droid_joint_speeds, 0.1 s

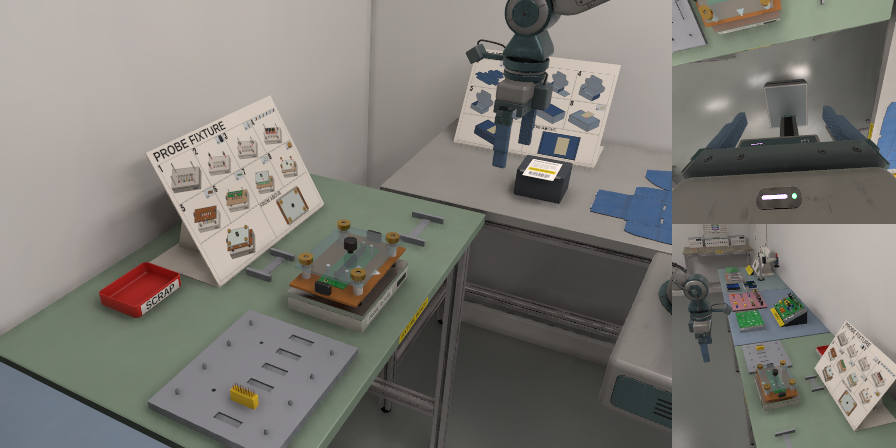R joints 0 -2 -1 121 0 61 0, 411 -3 331, 0 0 -100, 0 -100 0, 110. Torso joints 611. Base. Camera 111 972 725, 49 -73 -48, -83 -56 0

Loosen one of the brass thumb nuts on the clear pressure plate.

[-0.01, -0.03, 0.01, 0.02, 0.00, 0.00, 0.01, 0.00, 0.000, 0.262, 0.004, 0.41]
